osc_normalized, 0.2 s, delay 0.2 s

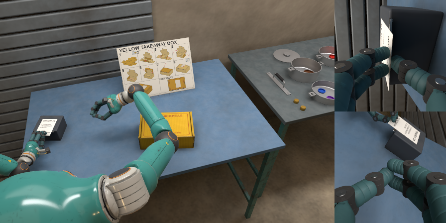R 596 -63 170, 4 86 -50, 83 25 49, 0, tips 0 -4 145, 12 5 146, -12 4 146. L 581 204 76, 98 -10 -18, -18 1 -98, 0, tips 0 8 147, 12 -8 148, -12 -8 147. Base. Camera -360 -327 1029, 73 -6 -68, -10 -99 -3

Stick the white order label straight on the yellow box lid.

[0.000, 0.000, 0.000, 0.000, 0.000, 0.000, 1.00, 0.000, 0.000, 0.000, 0.000, 0.000, 0.000, 0.000, 0.000, 0.000, 0.010, -0.001, 0.095, 0.000, 0.000, 0.000, 1.00, 0.000, 0.000, 0.000, 0.000, 0.011, -0.004, 0.000, 0.011, -0.004, 0.000, 0.000, 0.000]
